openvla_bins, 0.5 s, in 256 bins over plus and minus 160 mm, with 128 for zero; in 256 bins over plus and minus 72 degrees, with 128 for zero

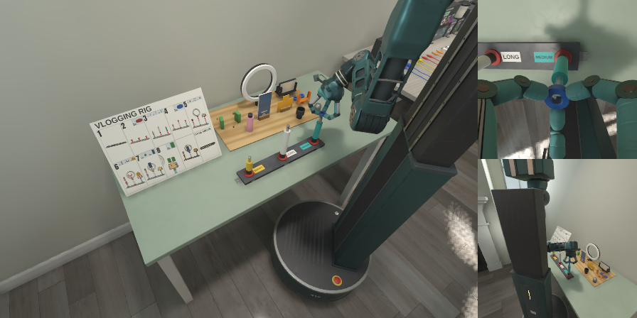R 340 -181 1048, -9 67 74, 100 5 7, 24, tips 0 -20 136, 17 10 137, -18 10 136. Base. Camera 846, 0 -65 -76

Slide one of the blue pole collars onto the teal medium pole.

128 132 133 128 127 129 16 128 128 128 128 128 128 128 128 128 128 128 128
